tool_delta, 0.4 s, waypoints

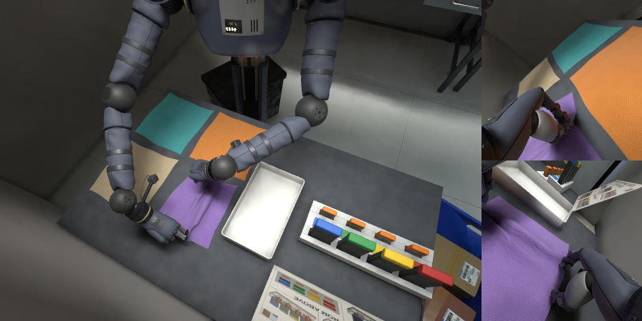R -278 876 212, 2 100 -1, 88 -2 -48, 47, tips 15 20 123, 22 82 124, 6 83 125, -10 39 65, -22 38 59. L -174 849 397, -1 100 -1, 87 0 -49, 0, tips 13 -33 124, 22 -43 123, 7 -45 124, -10 -43 56, -22 -42 50. Base. Camera 891, -5 88 48, 100 6 0

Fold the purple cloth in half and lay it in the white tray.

R501497505500500500486t501516497i501492500m500492499r500502499l501501499 L499500500500500500501t505478492i497506497m498508495r500500500l500500500 B500500499
